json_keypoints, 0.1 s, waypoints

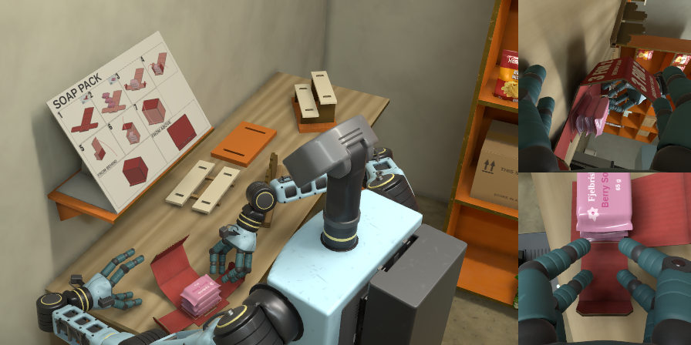R 416 -64 852, 5 62 -79, 100 -8 0, 25, tips 19 -21 131, 19 21 131, -19 21 131, -19 -21 131. L 564 104 876, -8 -97 -24, 4 -24 97, 111, tips 19 63 131, 19 -64 131, -19 -63 131, -19 63 132. Base. Camera -372 733 2021, 51 -61 -60, -77 -64 -1
{"right": {"points": [409.4, -138.3, 946.6, 393.1, -62.6, 852.2, 438.4, -66.3, 852.2], "thumb": [18.7, -20.7, 130.8], "index": [18.6, 20.9, 131.2], "middle": [-18.6, 20.9, 131.1], "ring": [-18.6, -20.8, 131.2]}, "left": {"points": [573.5, 220.4, 904.1, 566.4, 88.4, 939.0, 561.0, 120.2, 812.0], "thumb": [18.5, 63.3, 131.5], "index": [18.6, -64.0, 131.4], "middle": [-18.6, -63.1, 131.5], "ring": [-18.6, 63.0, 131.5]}, "base": [0.0, 0.0, 0.000]}

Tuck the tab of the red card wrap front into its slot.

{"right": {"points": [409.2, -138.3, 946.9, 393.0, -62.7, 852.4, 438.5, -66.4, 852.6], "thumb": [18.7, -20.6, 131.1], "index": [18.6, 20.3, 131.2], "middle": [-18.6, 20.6, 131.2], "ring": [-18.6, -21.5, 131.0]}, "left": {"points": [573.4, 220.4, 904.5, 565.9, 88.4, 938.7, 561.3, 120.3, 812.4], "index": [18.6, -63.9, 131.5], "ring": [-18.6, 63.0, 131.6]}, "base": [0.2, -0.2, 0.000]}
